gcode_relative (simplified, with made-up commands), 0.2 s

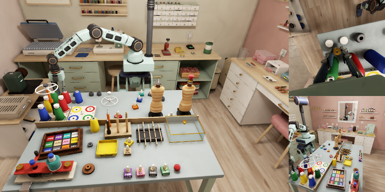R 316 -586 907, 1 -1 -100, -6 100 -1, 28. Base. Camera 1508 -73 1683, -82 9 -57, 9 100 3

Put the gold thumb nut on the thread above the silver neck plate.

G91 G1 X7.7 Y14.5 Z41.5 A0.1 B0.6 C6.2 S18.9
